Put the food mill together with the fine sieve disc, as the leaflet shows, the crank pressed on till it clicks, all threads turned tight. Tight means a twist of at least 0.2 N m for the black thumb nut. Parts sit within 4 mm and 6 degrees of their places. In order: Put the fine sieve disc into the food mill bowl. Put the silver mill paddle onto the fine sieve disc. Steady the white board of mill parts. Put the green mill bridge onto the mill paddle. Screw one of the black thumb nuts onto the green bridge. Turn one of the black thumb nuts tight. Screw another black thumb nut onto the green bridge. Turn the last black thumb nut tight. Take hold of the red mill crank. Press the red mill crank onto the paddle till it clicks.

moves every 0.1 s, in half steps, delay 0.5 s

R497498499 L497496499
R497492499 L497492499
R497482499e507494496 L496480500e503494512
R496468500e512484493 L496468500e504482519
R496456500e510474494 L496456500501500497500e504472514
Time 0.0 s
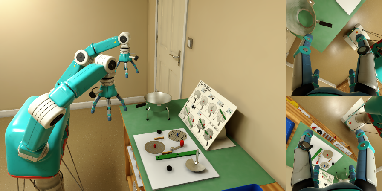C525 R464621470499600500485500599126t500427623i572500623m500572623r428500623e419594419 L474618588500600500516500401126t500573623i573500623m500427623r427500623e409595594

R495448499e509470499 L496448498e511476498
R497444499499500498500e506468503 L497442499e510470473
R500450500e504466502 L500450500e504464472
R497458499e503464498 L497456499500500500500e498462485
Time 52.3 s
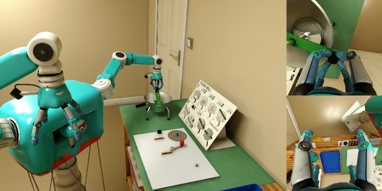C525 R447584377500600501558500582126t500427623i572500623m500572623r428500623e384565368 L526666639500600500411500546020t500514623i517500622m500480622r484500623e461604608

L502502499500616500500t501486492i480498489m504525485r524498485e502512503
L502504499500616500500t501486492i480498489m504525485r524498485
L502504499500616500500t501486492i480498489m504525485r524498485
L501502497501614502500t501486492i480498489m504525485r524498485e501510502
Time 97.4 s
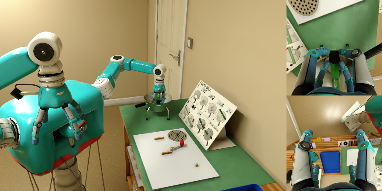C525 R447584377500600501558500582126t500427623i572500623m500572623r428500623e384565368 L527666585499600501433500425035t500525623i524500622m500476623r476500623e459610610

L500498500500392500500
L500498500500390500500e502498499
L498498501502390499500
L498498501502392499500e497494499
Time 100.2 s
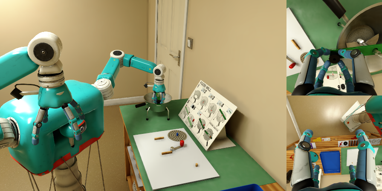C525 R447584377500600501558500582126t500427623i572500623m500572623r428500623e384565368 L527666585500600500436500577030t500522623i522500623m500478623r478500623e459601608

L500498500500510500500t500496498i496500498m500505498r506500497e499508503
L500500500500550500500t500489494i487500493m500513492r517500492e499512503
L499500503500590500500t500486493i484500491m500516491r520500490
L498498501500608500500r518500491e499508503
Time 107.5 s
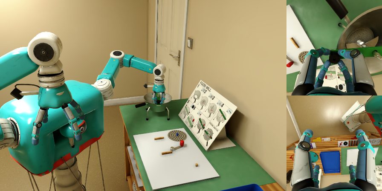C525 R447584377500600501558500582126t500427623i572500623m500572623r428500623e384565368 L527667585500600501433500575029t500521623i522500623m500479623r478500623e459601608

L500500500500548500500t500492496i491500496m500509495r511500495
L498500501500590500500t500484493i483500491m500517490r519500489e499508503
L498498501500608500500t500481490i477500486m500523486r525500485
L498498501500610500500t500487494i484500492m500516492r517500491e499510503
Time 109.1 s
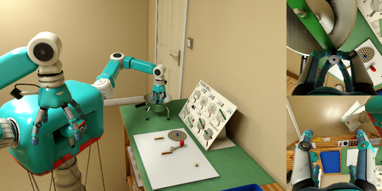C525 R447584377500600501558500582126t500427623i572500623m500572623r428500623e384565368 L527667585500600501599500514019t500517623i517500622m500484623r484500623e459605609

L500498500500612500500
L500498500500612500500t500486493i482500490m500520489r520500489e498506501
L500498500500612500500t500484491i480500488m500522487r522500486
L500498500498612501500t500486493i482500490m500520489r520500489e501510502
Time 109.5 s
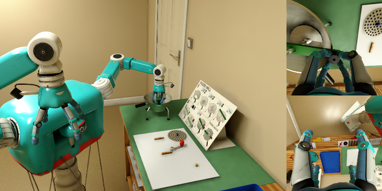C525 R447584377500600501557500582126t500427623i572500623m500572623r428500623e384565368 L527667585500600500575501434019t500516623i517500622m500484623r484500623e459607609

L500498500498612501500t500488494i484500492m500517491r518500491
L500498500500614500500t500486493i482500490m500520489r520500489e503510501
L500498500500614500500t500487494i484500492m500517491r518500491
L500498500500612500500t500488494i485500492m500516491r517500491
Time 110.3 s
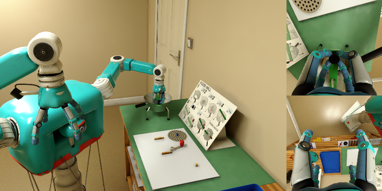C525 R447584377500600501558500582126t500427623i572500623m500572623r428500623e384565368 L527667585500600501424500435019t500517623i517500622m500484623r484500623e459610610

hold
hold
Lt500491495i488500494m500512494r513500493
L500498500500496500500t500497498i496500498m500504498r505500498
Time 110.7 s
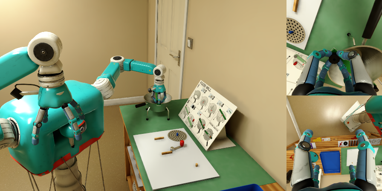C525 R447584377500600501558500582126t500427623i572500623m500572623r428500623e384565368 L527667585500600501400500506019t500517623i517500622m500484622r484500623e459611610

L500498500500478500500t500501500i501500500m500499500r499500500e497504502
L498496501499454498500t500502500i502500500m500498500r498500500
L498496501500426500500t500503500i503500500m500497500r497500500e500500500
L499498498500404500500t500504500i504500500m500496500r496500500
L500498500500394500500t500505500i506500500m500494500r493500500e500496500
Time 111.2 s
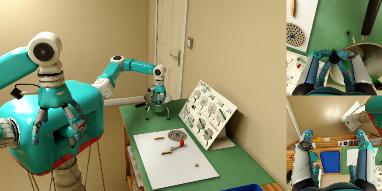C525 R447584377500600501558500582126t500427623i572500623m500572623r428500623e384565368 L527667585500600501401500510020t500517623i517500622m500484622r484500623e459610610

L498498501500392500500i504500500r493500499
L498498501500392500500r496500500e502498499
L498498501500392500500r499500500
L500496500500392500500e502496499
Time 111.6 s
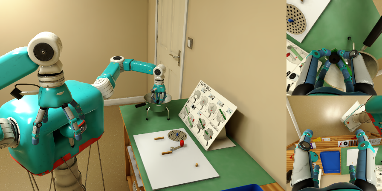C525 R447584377500600501558500582126t500427623i572500623m500572623r428500623e384565368 L527667585500600501405500467026t500520623i520500623m500481623r481500623e459611610

L500496500500392500500
L498498501502392499500e497494499
L498498501502392499500
L500498500500392500500e502496499
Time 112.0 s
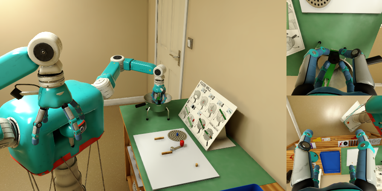C525 R447584377500600501558500582126t500427623i572500623m500572623r428500623e384565368 L527667585500600500459500409035t500524623i524500623m500476623r474500623e459609610

L500498500500392500500
L498498501500392500500e497494499
L498498501500392500500
L500496500500392500500e502496499
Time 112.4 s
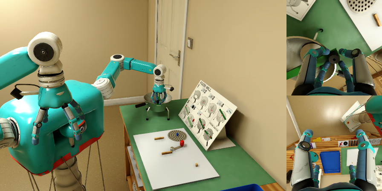C525 R447584377500600501558500582126t500427623i572500623m500572623r428500623e384565368 L527667585500600501539501408036t500525623i525500623m500475623r475500623e459608610

L500498500500392500500
L498498501502392499500e499494498
L497498499502392499500
L500498500500392500500e500496500
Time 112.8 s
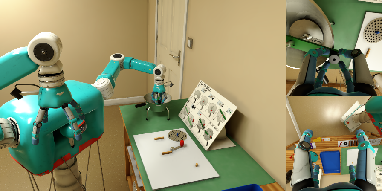C525 R447584377500600501558500582126t500427623i572500623m500572623r428500623e384565368 L527667585499600500594501467036t500525623i525500623m500475623r475500623e459606609

L500498500500392500500
L500498500500392500500e502496499
L500498500500392500500
L498496501500392500500
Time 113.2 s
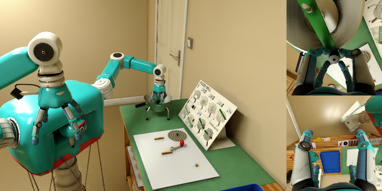C525 R447584377500600501558500582126t500427623i572500623m500572623r428500623e384565368 L527667585500600501588500547036t500525623i525500623m500475623r475500623e459605609

L498496501500396500500e499492498
L498498501500410500500
L500498500500430500500
L500498500500460500500
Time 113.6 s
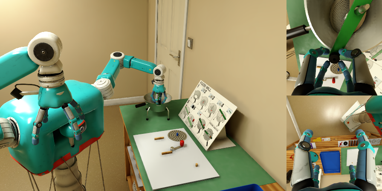C525 R447584377500600501558500582126t500427623i572500623m500572623r428500623e384565368 L527667585500600500526500597036t500525623i525500623m500475623r475500623e459604609

hold
hold
L498498501500484500500t500496500i497500500m500504500r504500500e497504502
L498498501500470500500t500495500i496500500r505500500
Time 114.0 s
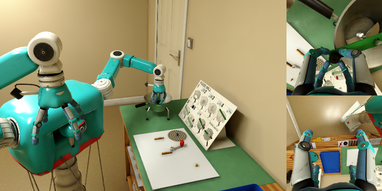C525 R447584377500600501558500582126t500427623i572500623m500572623r428500623e384565368 L527667585500600500455500589036t500525623i525500623m500475623r475500623e459602608

L498498501500478500500t500495500m500504500r505500500
Lt500495500i496500500m500505500r505500500
L500498500t500495500i496500500m500505500r505500500
L500498500500502500500t500495500i496500500m500505500r505500500
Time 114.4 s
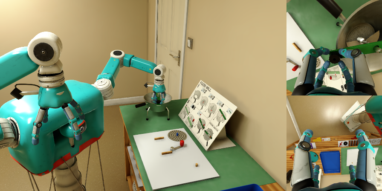C525 R447584377500600501558500582126t500427623i572500623m500572623r428500623e384565368 L527667585500600500444500583036t500524623i525500623m500475623r475500623e459601608

Lt500500499i496500501m500505500r501500500
L500500500500510500500i496500500m500500499
L500500500500550500500t500494497i496500498m500506497r507500497e499508503
L498500501500594500500t500487495i487500493m500514493r516500492
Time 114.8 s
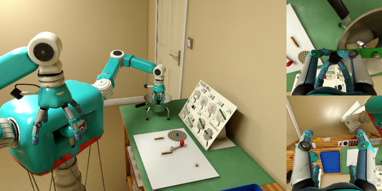C525 R447584377500600501558500582126t500427623i572500623m500572623r428500623e384565368 L527667585500600500433500574025t500518623i520500623m500480623r481500623e459601608

L500498500500614500500t500485494i484500491m500518491r520500490e499510503
L500498500500616500500
L500498500500616500500r518500491e499510503
L500498500500616500500
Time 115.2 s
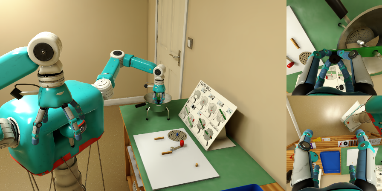C525 R447584377500600501558500582126t500427623i572500623m500572623r428500623e384565368 L527667585500600500440500580023t500519623i517500624m500482623r481500624e459601608

L500498500498618501500e499510503
L500498500498618501500
L500498500500616500500e499508503
L500498500500618500500
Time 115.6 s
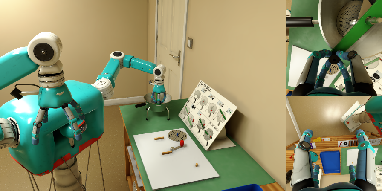C525 R447584377500600501558500582126t500427623i572500623m500572623r428500623e384565368 L527667585500600501520499598019t500516623i517500623m500483623r483500623e459603608

L500498500500618500500e501510502
L500498500500616500500t500486493i483500491m500518491r519500490
L500498500498616501500t500487493i484500491m500517491r518500491e497506502
L500498500498618501500
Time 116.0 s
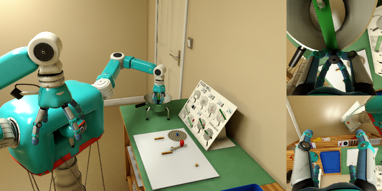C525 R447584377500600501558500582126t500427623i572500623m500572623r428500623e384565368 L527667585499600500589500546019t500516623i517500623m500483623r483500623e459605609

L500498500500618500500t500487494e501510502
L498498501500618500500
L498498501500616500500e497508502
L498498501500616500500
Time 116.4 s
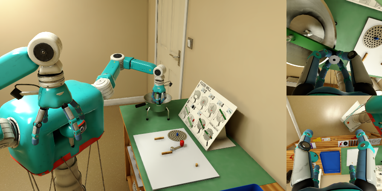C525 R447584377500600501558500582126t500427623i572500623m500572623r428500623e384565368 L527667585500600501592501460019t500516623i517500623m500483623r483500623e459606609

L500498500498618501500e501510502
L500498500498618501500
L498498501500618500500e497506502
L500498500502618499500m500517492
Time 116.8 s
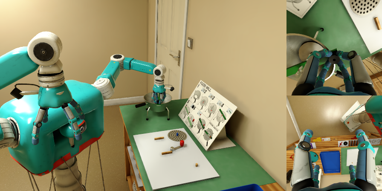C525 R447584377500600501557500582126t500427623i572500623m500572623r428500623e384565368 L527667585500600501526501403020t500516623i516500622m500483623r483500623e459608610

L500498500500616500500i484501492r518501491e503510501
L500498500500608500500r518501491
L500498500500568500500r518501491
L500498500500524500500i484501492r518501491
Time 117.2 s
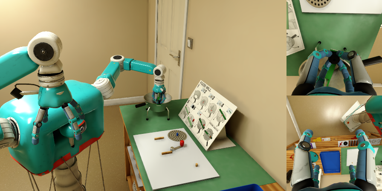C525 R447584378500600501557500582126t500427623i572500623m500572623r428500623e384565368 L527667585500600500441500419019t500516623i516500622m500483623r483500623e459609610

Li484501491m499517491
Li484501492r518501491
Lt500490495i488501494m499513494r514501493
Lt500497498i496500498m500504498r505500498
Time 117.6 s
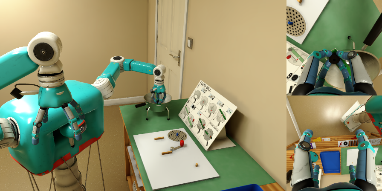C525 R447584377500600501558500582126t500427623i572500623m500572623r428500623e384565368 L527667585500600501401500487019t500516623i516500622m500483623r483500623e459611610

L500498500500496500500t500501500i501500500m500499500r499500500
L500498500500478500500t500502500i502500500m500498500r498500500
L500498500500454500500t500503500i503500500m500497500r497500500e498504501
L498496501500424500500t500504500i504500500m500496500r496500500
L498496501500400500500t500506499i506500500m500494500r494500499e500498500
L498498501500390500500
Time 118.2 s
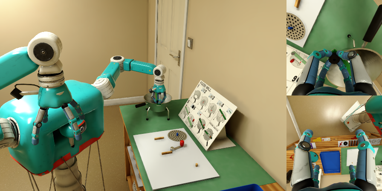C525 R447584377500600501558500582126t500427623i572500623m500572623r428500623e384565368 L527667585500600501400500492020t500517623i517500622m500483623r483500623e459610610

L500498500499386498500r497500500e497492499
L500498500502386499500t500501500e502496499
L498498501500386500500
L498498501500388500500e497492499
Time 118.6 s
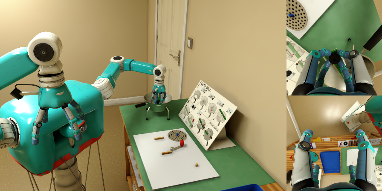C525 R447584377500600501558500582126t500427623i572500623m500572623r428500623e384565368 L527667585500600501409500458027t500520624i520500623m500480623r480500624e459610610

L498498501500386500500e497494499
L500498500500386500500e500498500
L500498500500386500500
L498498501500388500500e497494499
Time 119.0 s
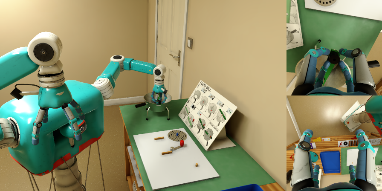C525 R447584377500600501558500582126t500427623i572500623m500572623r428500623e384565368 L527667585500600501472501404036t500525623i524500623m500476623r475500623e459609610

L498496501502386499500
L500496500502386499500e497492499
L500498500500388500500
L498498501500388500500e502496499
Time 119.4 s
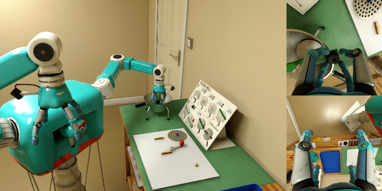C525 R447584377500600501557500582126t500427623i572500623m500572623r428500623e384565368 L527667585500600500555500416036t500525623i525500623m500475623r475500623e459608610

L498498501500386500500
L500498500500386500500e499492498
L500498500500386500500
L500498500500386500500e502498499
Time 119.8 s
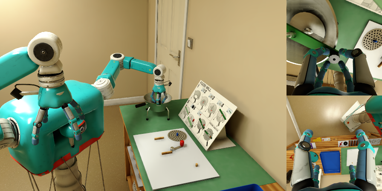C525 R447584377500600501558500582126t500427623i572500623m500572623r428500623e384565368 L527667585500600501599500487036t500525623i525500623m500475623r475500623e459606609

L498498501500388500500
L498498501500388500500
L498498501500390500500e501492497
L500496500500406500500
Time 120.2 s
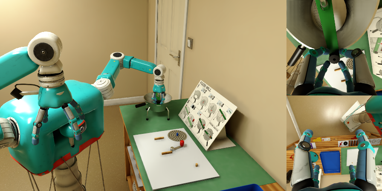C525 R447584377500600501558500582126t500427623i572500623m500572623r428500623e384565368 L527667585500600500574500567036t500525623i525500623m500475623r475500623e459604609

L500496500500430500500
L500498500500460500500
hold
hold
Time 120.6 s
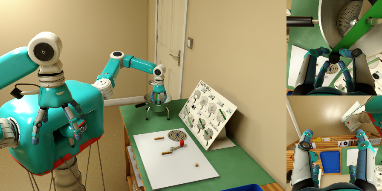C525 R447584377500600501557500582126t500427623i572500623m500572623r428500623e384565368 L527667585500600500498500600036t500525623i525500623m500475623r475500623e459602608

L498498501
L498498501500498500500t500496500i497500500m500504500r505500500e499508503
L498498501500484500500i496500500m500505500
L498498501500472500500t500496500m500505500r506500500
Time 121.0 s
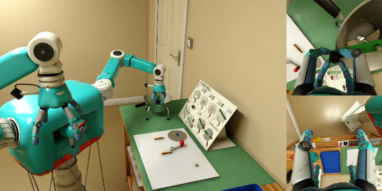C525 R447584377500600501558500582126t500427623i572500623m500572623r428500623e384565368 L527667585500600500447500585036t500525623i525500623m500475623r475500623e459601608

L498498501500478500500t500496500i496500500m500505500r506500500
Lt500496500i496500500m500505500r506500500
L500498500500500500500t500496500i496500500m500505500r504500499
Lt500496500i496500500m500501499r501500499
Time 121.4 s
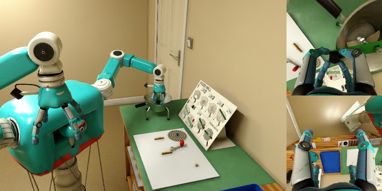C525 R447584377500600501557500582126t500427623i572500623m500572623r428500623e384565368 L527667585500600500446500584035t500524623i524500623m500476623r476500623e459601608

L498500501500502500500t500499500i499500500m500503499r504500499
L498500501500510500500t500490495i486500493m500517492r518500491
L500500500500550500500t500482490i476500485m500527484r529500483
L500500500500594500500t500482489i475500484m500528483r529500482e499510503
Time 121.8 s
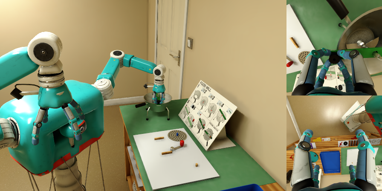C525 R447584377500600501558500582126t500427623i572500623m500572623r428500623e384565368 L527667585500600500434500575024t500519623i520500623m500481623r481500624e459601608

L498498501500612500500
L498498501500616500500i476500486m500526484r527500483e498512504
L498498501500618500500
L498498501500618500500e499510503
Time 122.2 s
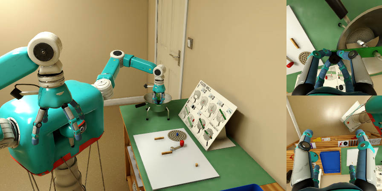C525 R447584377500600501558500582126t500427623i572500623m500572623r428500623e384565368 L527667585500600500437500577022t500518623i518500623m500482623r482500624e459601608

L500498500500616500500t500482489i475500484m500528482r529500481
L500498500500616500500t500483491i477500486m500526484r527500483e501508502
L498498501500618500500
L498498501500618500500e501510502
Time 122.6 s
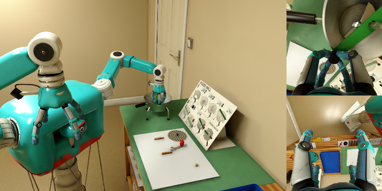C525 R447584377500600501558500582126t500427623i572500623m500572623r428500623e384565368 L527667585500600500510500599019t500516622i517500622m500484623r484500623e459603608

L500498500500618500500
L500498500500616500500e501508502
L500498500500618500500
L500498500500618500500e501510502
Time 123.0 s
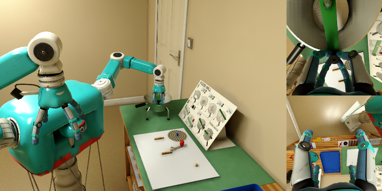C525 R447584377500600501558500582126t500427623i572500623m500572623r428500623e384565368 L527667585500600500584500554019t500516622i517500622m500484623r484500623e459605609

L500498500500616500500
L500498500500616500500t500483490e497506502
L500498500500618500500
L500498500498618501500e501510502
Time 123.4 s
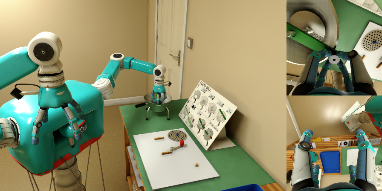C525 R447584377500600501558500582126t500427623i572500623m500572623r428500623e384565368 L527667585500600500595500469019t500517622i517500622m500484623r484500623e459606609

L500498500498618501500
L500500500499618498500e497508502
L500500500500618500500t500481488i473500483m500529480r530500480
L500500500500616500500t500482489i475500484m500528482r529500481e503510501
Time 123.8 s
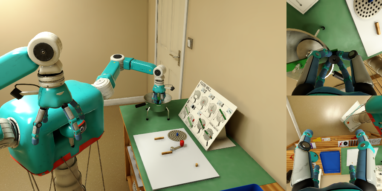C525 R447584377500600501558500582126t500427623i572500623m500572623r428500623e384565368 L527667585500600501536501407019t500516622i517500622m500484623r484500623e459608610

L500500500500618500500t500480487i472500481m500531478r531500478
L500498500500610500500t500477485i469500478m500533475r534500474e498504501
L500500500500570500500t500476484i468500476m500535473r535500473
L500500500500526500500
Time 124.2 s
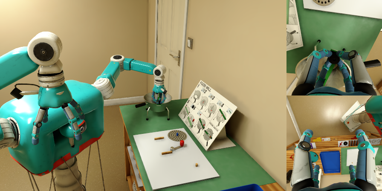C525 R447584377500600501558500582126t500427623i572500623m500572623r428500623e384565368 L527667585500600501449501414019t500516622i517500622m500484623r484500623e459609610

Lm499534474
hold
Lt500482489i474500484m500528482r528500482
Lt500493497i490500496m500511495r511500495
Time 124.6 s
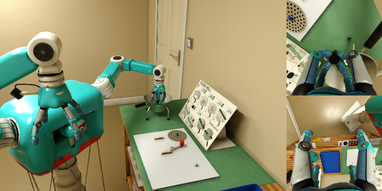C525 R447584377500600501558500582126t500427623i572500623m500572623r428500623e384565368 L527667585500600501402500482019t500517622i517500622m500484623r484500623e459610610

L500498500t500501500i501500500m500499500r499500500
L500496500498502501500t500502500i502500500m500498500r498500500
L500494500t500503500i503500500m500497500r498500500
L500484500500502500500t500503500i503500500m500497500r497500500
L499472498t500513500i512500500m500487500r486500499
L499460491500500500500t500511500m500488500r487500499
